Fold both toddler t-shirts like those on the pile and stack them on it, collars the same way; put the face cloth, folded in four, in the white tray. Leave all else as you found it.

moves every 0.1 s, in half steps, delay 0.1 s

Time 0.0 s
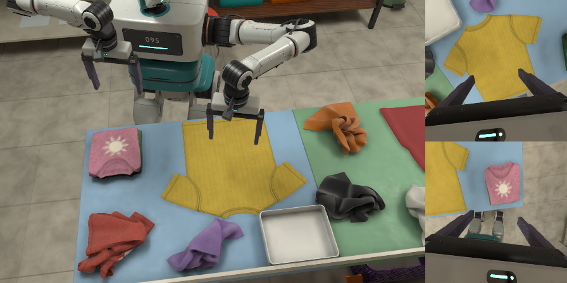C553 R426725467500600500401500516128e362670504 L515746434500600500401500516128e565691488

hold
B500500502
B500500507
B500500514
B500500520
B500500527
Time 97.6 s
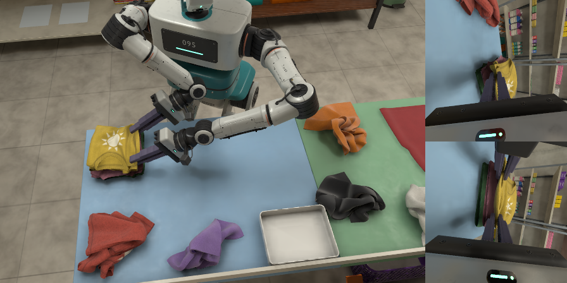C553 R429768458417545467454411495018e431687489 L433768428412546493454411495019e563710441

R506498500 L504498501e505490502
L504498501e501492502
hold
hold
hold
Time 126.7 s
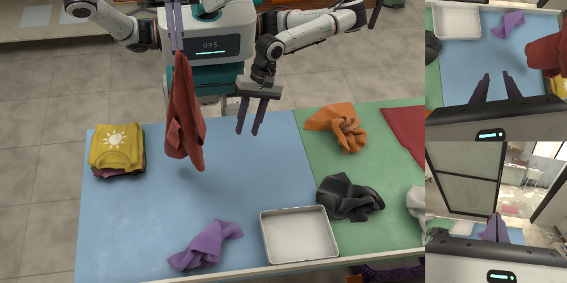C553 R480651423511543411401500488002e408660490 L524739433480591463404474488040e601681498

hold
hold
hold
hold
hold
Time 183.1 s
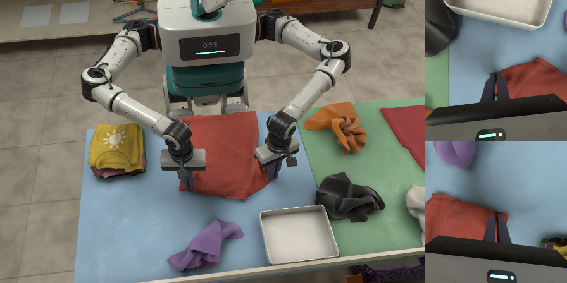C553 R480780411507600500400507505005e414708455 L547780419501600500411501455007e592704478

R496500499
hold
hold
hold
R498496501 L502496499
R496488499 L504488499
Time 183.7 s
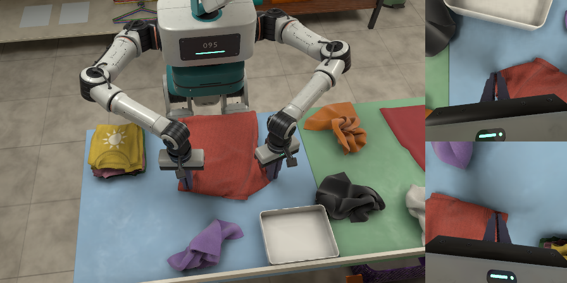C553 R479779411507600500400507505005e413708455 L547780419501600500411501455007e592704478

R493480498502500499495 L506480498
R490476497 L508476497499502503500
R485474495501498497500 L510476498499506503500
R479474495500498494500 L513474500500508500500
R476478494502500493500 L513476500501508497500
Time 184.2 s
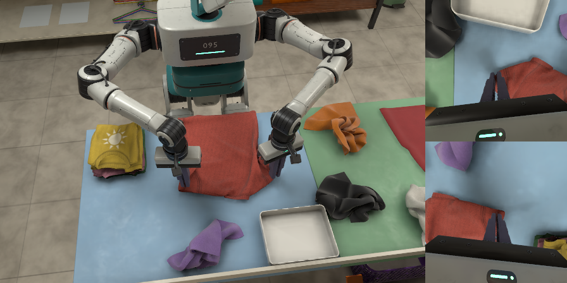C553 R476774410509600501400508505003e410706457 L549774419499600500410499457007e594702480

R476484494502500493500 L515482499500508500500
R481490494501500496500 L513488500500506500500
R483494495501500497500 L509492501500504500500
R490496497 L504494501
hold
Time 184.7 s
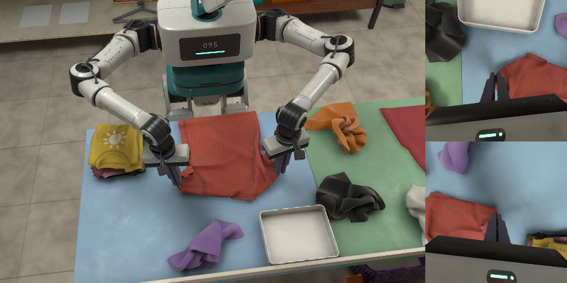C553 R471770409513599502401513505003e406706458 L552770419500600500407500462007e595701481

L500500500
hold
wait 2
R497496499499502498500 L502496499499500503500
R495492498499504496500 L506492498498498505500
R492486496498506494500 L510486498496498506500
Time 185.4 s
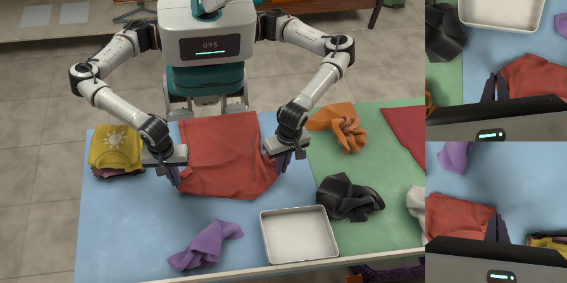C553 R470770409514599502401513505003e406706458 L552770419499600500407499462007e595701481

R492482495498506494500 L514482497496496508500
R491478493498506494500 L515478495495496510500
R490476491498508494500 L517476494494494513500
R490476489498510494500 L516476492494494513500
R490476489497510492500 L516478492496494512500
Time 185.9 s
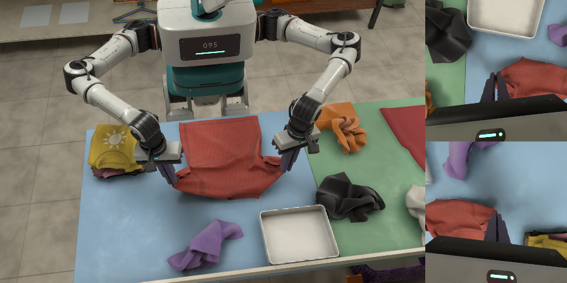C553 R467764407519598499403519512003e401705461 L556764418489599494410488458006e602701487

R491478488499512492500 L516478490496494512500
R493478488500512494500 L514478491496494512500
R493480488501512496500 L516480490498492511500
R493482488501510496500 L513482489497492510500
R494486489501508496500 L510486492496494508500
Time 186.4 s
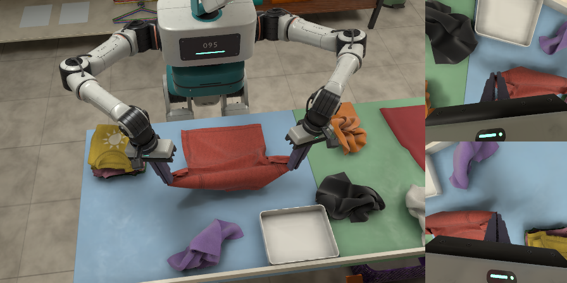C553 R466759404524597496406525522003e399704462 L560758415480597490414477454007e605702489

R497490491499506498500 L506490494498498507500
R499494496499504498500
L502500499500500500500
hold
hold
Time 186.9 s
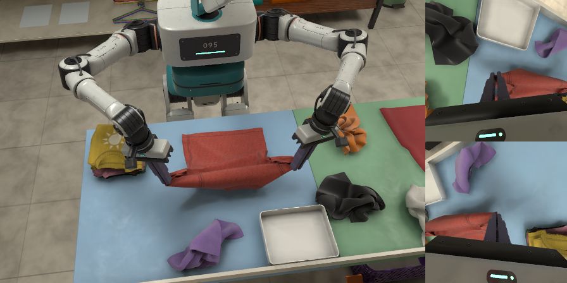C553 R465756402527596495407527526003e399704462 L561756414475596488416472452007e607702490

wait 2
R499500498
R497500492 L500500494
R493500488 L500500487
R491502482 L498500484
R488500479 L498500482
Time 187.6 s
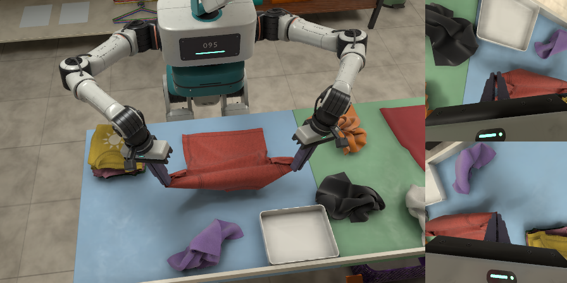C553 R464756400527596495407527526003e400704461 L561756412475596488416473452007e605703489

R487500477 L499500479
R488500479 L499500479
R489500483 L499500481
R490502484 L502502487
R491508488 L503508490
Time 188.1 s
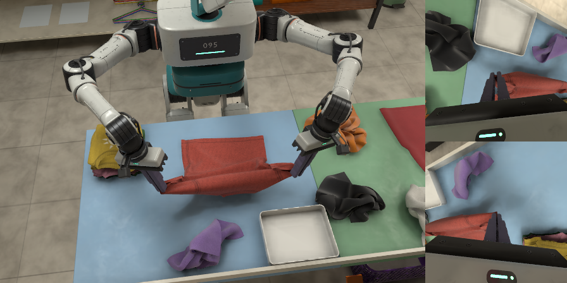C553 R461756395527596495407527526003e402704460 L561756407475596488416473452007e601703485

R493516492 L502516493
R494522496 L501522497e499500498
R496524499e494502502 L500524500500500500495
R497522510 L499520509
R498516518 L498518518
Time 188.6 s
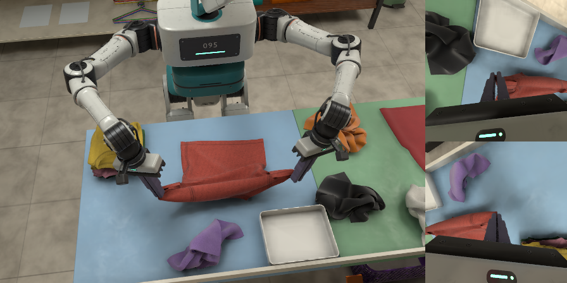C553 R460761393527596495407527526003e402706460 L561761406475596488416473452006e601704485

R497514522 L497514522
R497514522 L497514522
R497514522 L497514522
R497514522 L497514522
R498514518 L499514520
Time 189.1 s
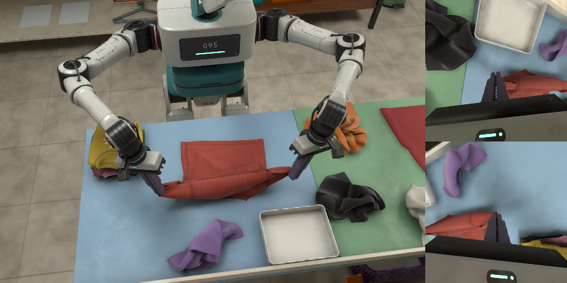C553 R459765399527596494407527526003e396707463 L561765411475596488416473452003e606705489

R497512516 L497512516
R498510513 L498510513
R499506509 L499506509
R499504504 L499504504
hold
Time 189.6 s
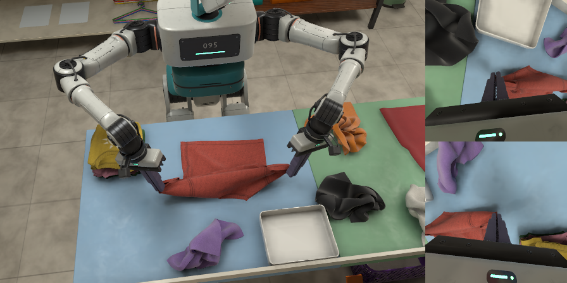C553 R458768403527596495407527526003e393708464 L560768415475596488416473452003e609706491

hold
hold
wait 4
R499498503496500501500 L499500503497500499500
R498498507490500502500 L499500504496498499500
R500498511483500500500 L501500508493498498500
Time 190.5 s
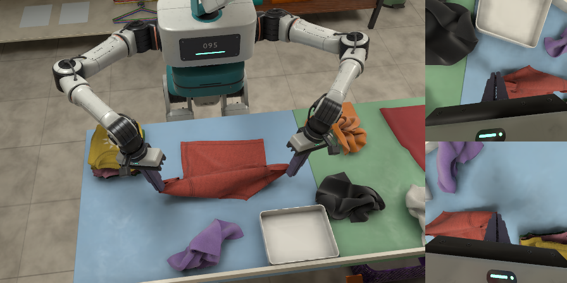C553 R458768403526596493407527525003e392708465 L560768416476596487416472453003e609706492

R498496513480498499500 L500502511491498499500
R499496515476498498500 L498504513489496500500
R500496517474498499500 L499504515487496500500
R498498518474498499500 L499502515487498498500
R498498518474498499500 L497502516489498498500
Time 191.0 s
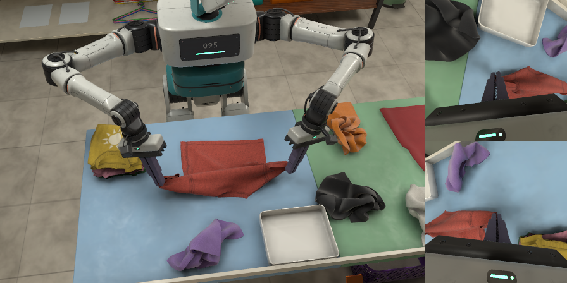C553 R458767407527592472407533517003e382709472 L560769419477594476418468453003e614707498

R499500520472498499500 L497504516491496499500
R499500520472500499500 L497504516491496499500
R499500520472500499500 L499502515491498499500
R499500520475500501500 L499502515494498500500
R500500517477500500500 L498504513494498500500
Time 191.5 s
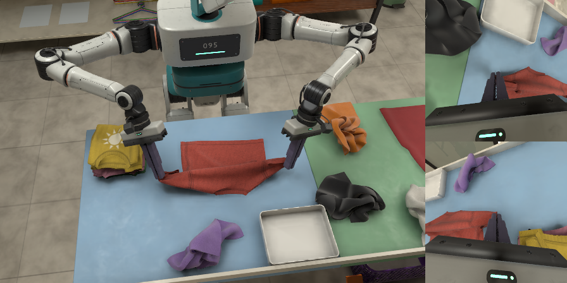C553 R458767413528581449407536507003e373712482 L559770423479592467418465454003e619708504

R499500515479500501500 L498504511494500500500
R498500513484500502500 L497502510496500499500
R499500509487500500500 L498502507
L501502504
L501502502500500500500
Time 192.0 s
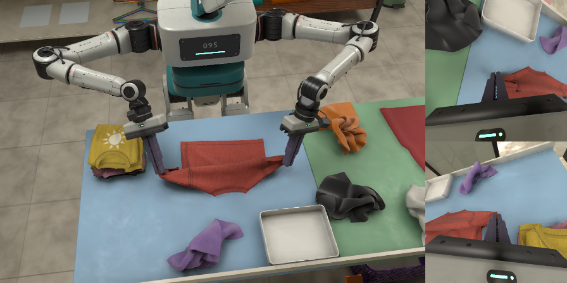C553 R457767416527572436407536502003e369715486 L559771426480591464419464455003e621708508

R500500500500500500500
hold
hold
R500504500502500499500e502494499 L500502500
R500508500506500498500 L500504500501500502500
R500514500509498497500 L500508500503500503500
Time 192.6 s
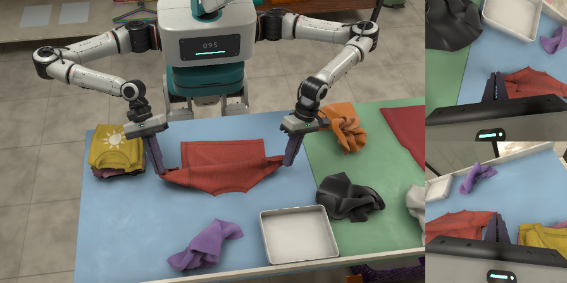C553 R457768416527573437407537502003e369714486 L559771426480591464419464455003e621709508

R499518498514498497500 L502510499504502505500
R499518498516498496500 L502512499504502505500
R501518497516498496500 L502514499505502507500
R501520496517498494500 L500514500506502506500
R500520494517498494500 L502514499506502506500
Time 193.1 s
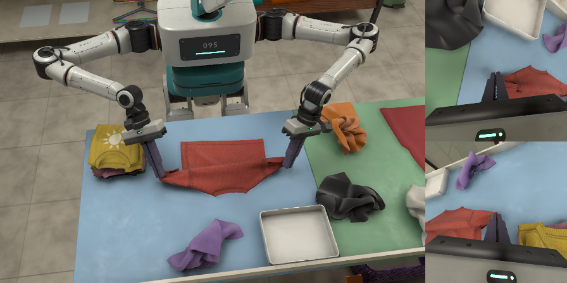C553 R457772416530579447408539505003e370714486 L559774426475591467420462454003e621710508

R499522492517500494500 L499516498506502504500
R499522492519502495500 L502516493506502504500
R498518490519502495500 L501512491506502504500
R500510487516502496500 L503508490506502504500
R501506485512502498500 L502504489505502502500e491494486
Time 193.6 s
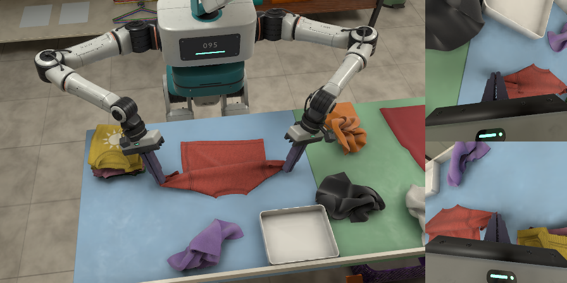C553 R457778413535586462411543514003e373715482 L559778425470592474421461453003e620713505

R503504484510502498500 L502502487
R501502480510502498500 L503500484503500501500
R503500480508502499500 L504502482
R503500478508502499500e518492481 L504502482502502499500
R501500480508502499500e517490483 L503500484
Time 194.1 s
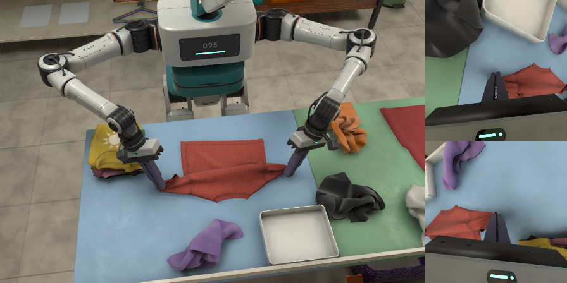C553 R458778409536588470411542519003e376715477 L560779421469592477421461453003e618712501

R501500485 L503500486
R500502489503502501500 L502500489
R502500493 L500500494501500502500
R501500497502500499500
L500500500
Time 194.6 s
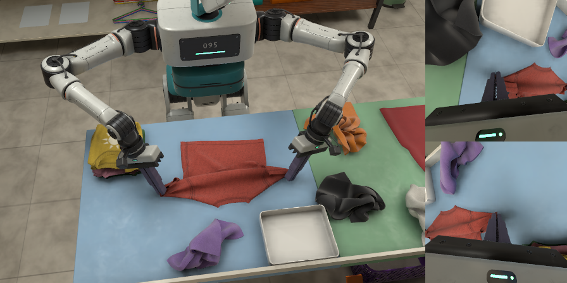C553 R459778405535590473412541522003e380713474 L561779417468592478420462453003e616712499

hold
hold
R501500496 L502500495
R501500491 L502500489
R502502487502500499500 L502502482
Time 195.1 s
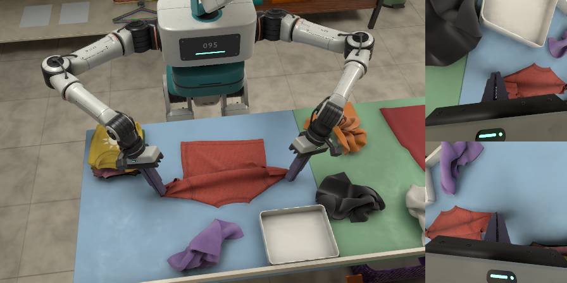C553 R459778404536590474412542522003e380713474 L561779416468592478420462453003e616712498

R502502482503500501500 L503502480
R503500480503498501500 L503500478
R503500480 L503500480
R503502484502500499500 L505500483
R502500489 L502500487
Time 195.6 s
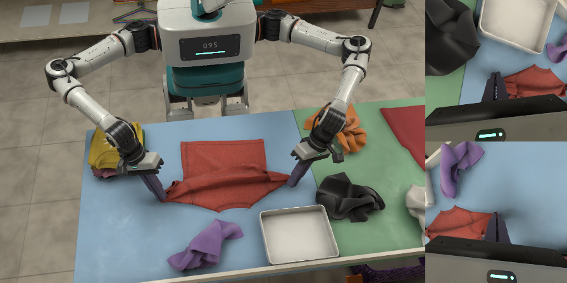C553 R459779400536590476411541522003e383714471 L562779411468592478420462453003e613713495

hold
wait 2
L502500499
hold
R498500501501500502512 L503500501501500497512
R494498500502500506500 L505498502502500493500
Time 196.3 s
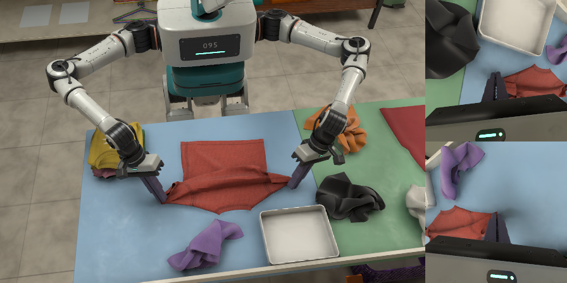C553 R459779399536590476412541522003e384714470 L562779410468592478420462453003e613713494

R492494501503498509527 L508494504501500491526
R490492502503498509500 L510492505501500491500
R490492502503500508500 L508492504500500494500
L503496501
R500500500501500502500
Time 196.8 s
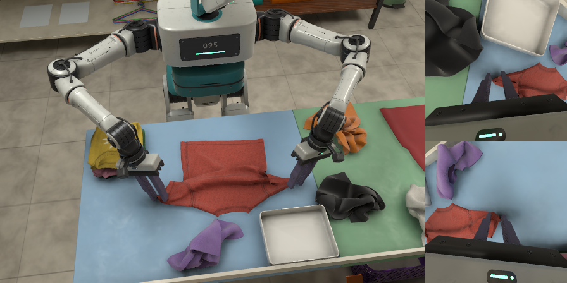C553 R457777399530593479409534522030e386712468 L564777411474594479418467453029e612711493

hold
hold
hold
R496484501501496504500 L507486502501502496500
R492466503502494506500 L515470505500504494500
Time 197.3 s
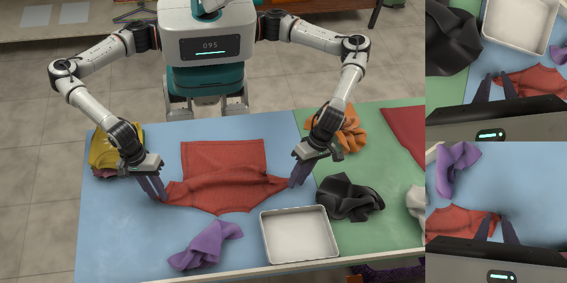C553 R457777399529594480408533522030e387711468 L564777411475595479418468453029e612711494

R491450505503492509500 L517454505499506492500
R491444510506490511512 L517448505500508489509
R496454518505488513500 L506456500500510487500
R504468528505490515527 L492470495499510485520
R518476543504490516500 L469478486499510485500e465470474
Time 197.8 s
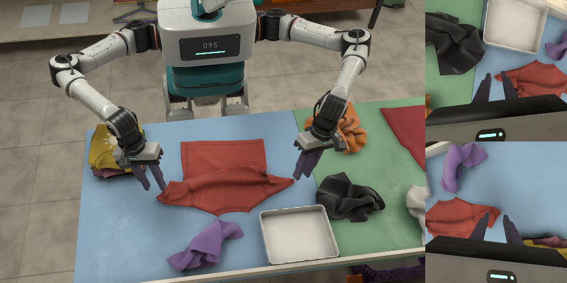C553 R455764402521597485404523514051e390706467 L567766412483596480412476460029e611705494

R531482557503492514516 L452482479499510485531
R540486569503492514500e518470498 L435482475499510485500
R548486574503492514515e524468496 L428486471499510485511
R553490576505492513500e531468493 L423490470499510485500
R557494575505490513513 L421492471497510486510
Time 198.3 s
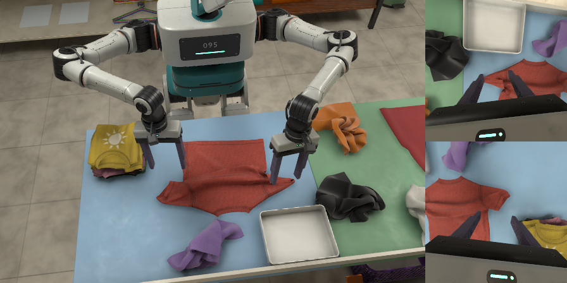C553 R466759420509599489401509507088e395698466 L551761405495598481406489469071e597699483

R559496568504490511500 L428496477497508486500
R560496559503492509506 L436498483498508488504
R564500553505492507500 L440502486498510494500
R570506553507492502506 L440506488499510498505
R578510550506492500500 L443512489499508498500
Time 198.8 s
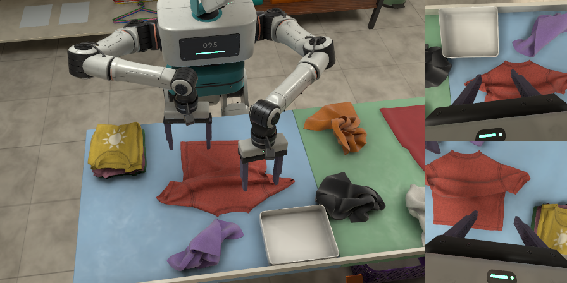C553 R482759437500600493400500499113e408692462 L533760400502598480403498477090e578697474

R582512549506492500506e569492485 L443516489499508498504
R580514545506490500500 L445520490499508498500
R572518540506490500506 L452522492500508500505
R558522532506492500500 L461524493500508500500
R546526522504492499500 L471526496499508498500
